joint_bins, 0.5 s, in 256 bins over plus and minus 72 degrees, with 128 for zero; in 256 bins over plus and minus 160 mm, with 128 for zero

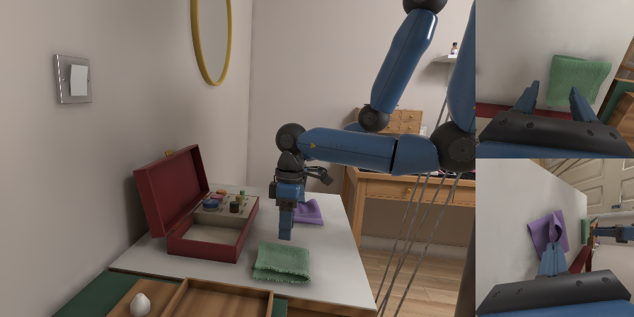R joints 26 10 54 46 -102 -40, 388 -190 40, -12 84 -52, -8 52 85, 2. L joints -16 -1 94 0 -94 14, 417 120 73, 0 0 -100, 3 100 0, 60. Torso joints 794. Base. Camera 388 846 404, 21 -96 -21, -98 -22 3

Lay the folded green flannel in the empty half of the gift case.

131 130 126 126 126 126 55 127 128 127 128 128 129 162 128 128 128 128
